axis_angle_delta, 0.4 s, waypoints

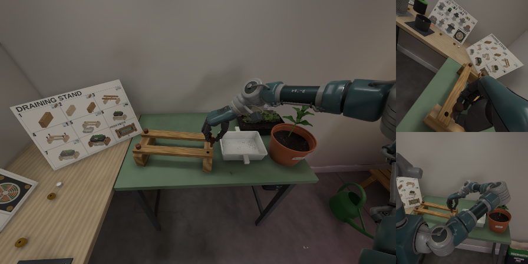R 550 -87 180, -5 11 -99, 6 99 11, 13, tips 15 34 124, 21 64 125, 4 59 124, -13 57 122, -27 58 109. Base. Head -3 43. Camera 137 -8 604, 73 -4 -68, -5 -100 0

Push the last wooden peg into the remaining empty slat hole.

position: 0.7 1.3 0.1; rotation: -0.04 0.98 -0.18 14.9; gripper: 0.0; thumb: 0.3 1.5 -0.5; index: -0.1 -1.3 -0.4; middle: 0.0 -0.2 -0.1; ring: 0.0 0.1 0.0; little: 0.0 0.0 0.0
base: 0.0 0.0 0.0
head: 0.1 0.0
